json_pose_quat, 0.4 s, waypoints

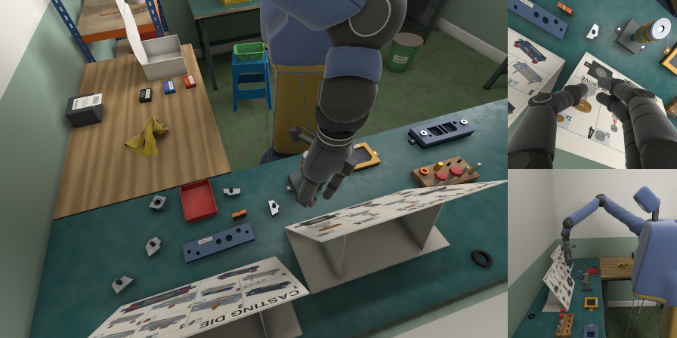R 748 -104 233, 0 0 -100, -71 71 0, 15, tips 0 -19 177, 15 18 179, -15 18 179. Base. Camera 1044 -218 721, -60 -5 -80, -1 100 -5
{"arm": {"position": [0.748, -0.104, 0.233], "rotation": [0.000, 0.384, -0.923, -0.001], "gripper": 0.015, "thumb": [0.000, -0.019, 0.177], "index": [0.015, 0.018, 0.179], "middle": [-0.015, 0.018, 0.179]}, "base": [0.000, 0.000, 0.000]}

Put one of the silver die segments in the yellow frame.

{"arm": {"position": [0.788, -0.244, 0.199], "rotation": [0.000, 0.580, -0.815, 0.002], "index": [0.015, 0.018, 0.178], "middle": [-0.015, 0.018, 0.178]}}
